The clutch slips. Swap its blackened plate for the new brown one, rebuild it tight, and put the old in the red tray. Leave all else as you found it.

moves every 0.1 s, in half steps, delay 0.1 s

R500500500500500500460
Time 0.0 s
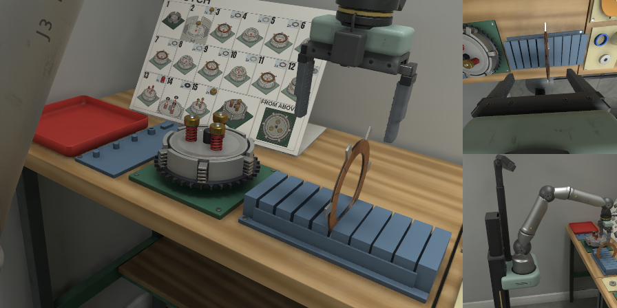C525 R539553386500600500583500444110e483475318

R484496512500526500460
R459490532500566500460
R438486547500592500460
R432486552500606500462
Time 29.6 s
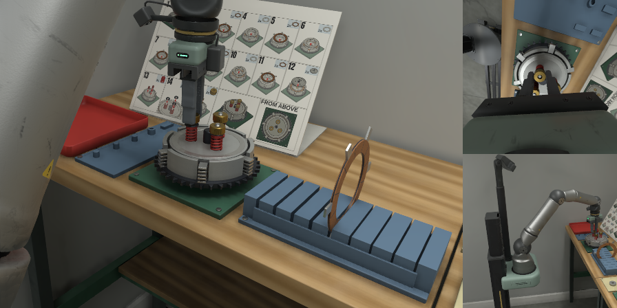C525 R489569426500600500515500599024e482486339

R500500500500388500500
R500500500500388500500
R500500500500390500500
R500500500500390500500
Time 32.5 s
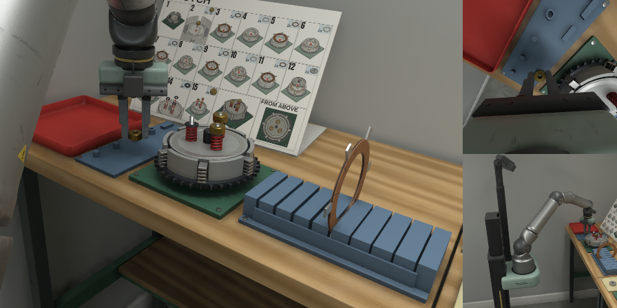C525 R463586439500600500600500505024e464494354

R502536499502546499500
R500524500
R500512500
hold
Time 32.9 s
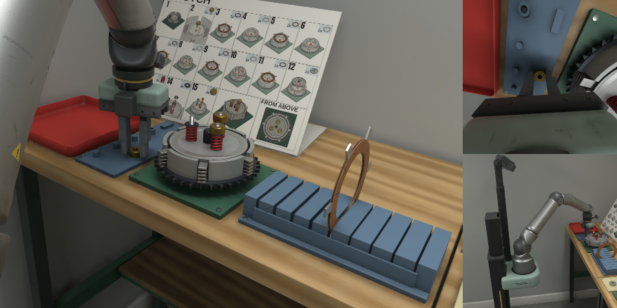C525 R463593439500600500597500476024e461496356

hold
R500502500498500501510
R500502500498500501508
hold
hold
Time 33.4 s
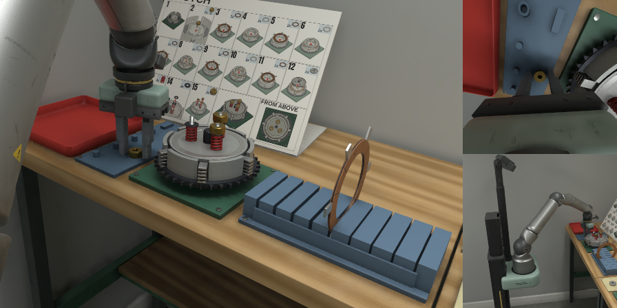C525 R463593439500600500597500477032e461496357

R500482500500522500500
R500452500500562500500
R502430499502592499500
R506424495500604500500
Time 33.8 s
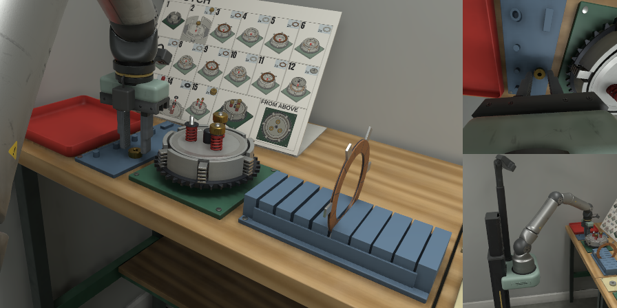C525 R463588439500600500590500456032e460495355

R514430492500610500500
R522438489500612500500
R530448483500612500500
R544456478498612501500
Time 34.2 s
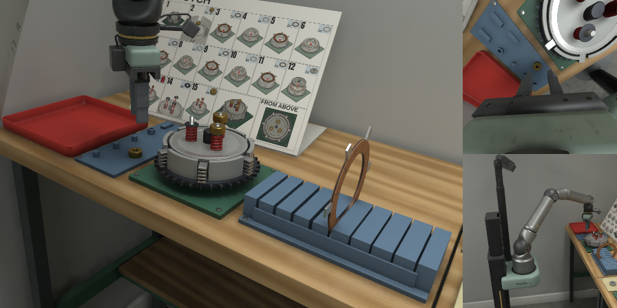C525 R466572437500600500527500404032e455490350

R553466471498610501500
R563478467500610500500
R567484463499612498500
R572486463499612498500
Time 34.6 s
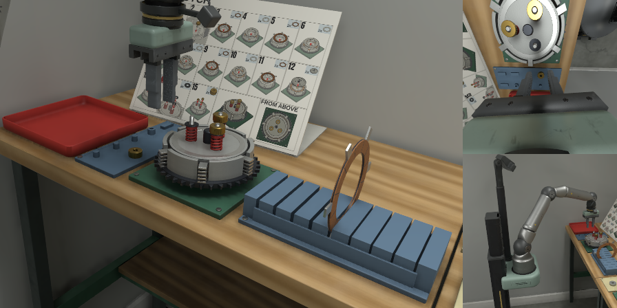C525 R477565431500600500444500417032e454486346

R572492463500610500500
R567496463500610500500
R556506469500606500500
R542518477499598498500
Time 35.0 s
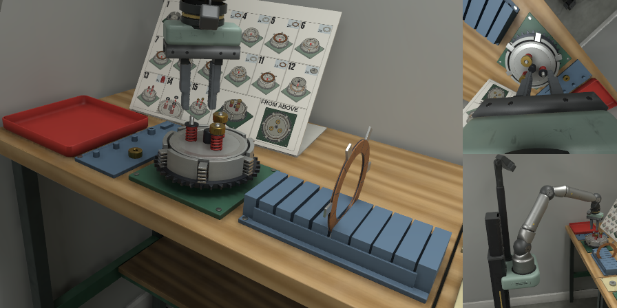C525 R493563422500600500401500488032e455484343

R527528486499572498500
R511536495500532500500
R502530499
hold
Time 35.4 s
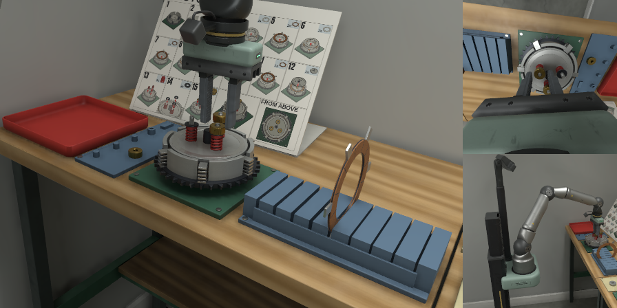C525 R499568419500600500408500540032e454485345

hold
hold
hold
R500500500500500500468
hold
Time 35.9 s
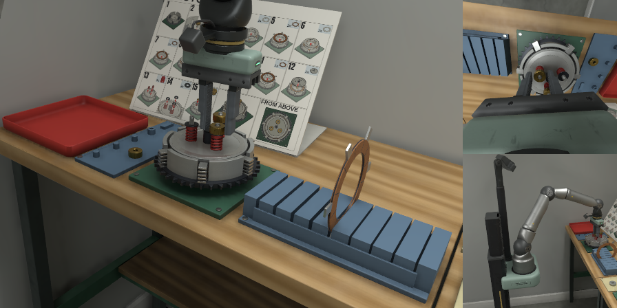C525 R499570419500600500408500540032e454485345

hold
hold
R500500500500492500500
R500500500500452500500
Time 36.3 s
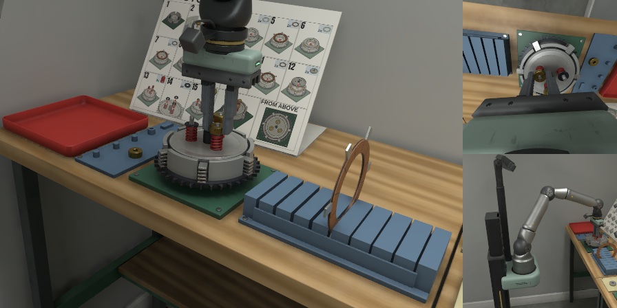C525 R499570419500600500408500540024e454485345

R500500500500410500500
R500500500500392500500
R500500500500388500500
R500500500500388500500
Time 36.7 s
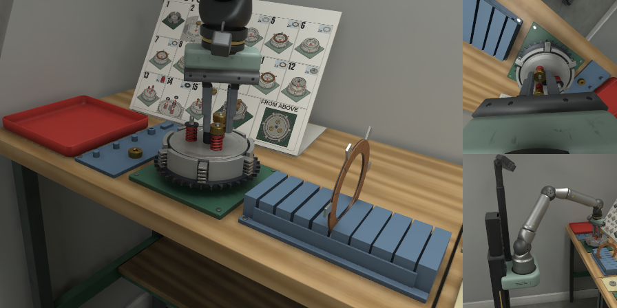C525 R499570419500600500401500484024e457484343

R500500500500390500500
R500500500500388500500
R500500500500388500500
R500500500500390500500
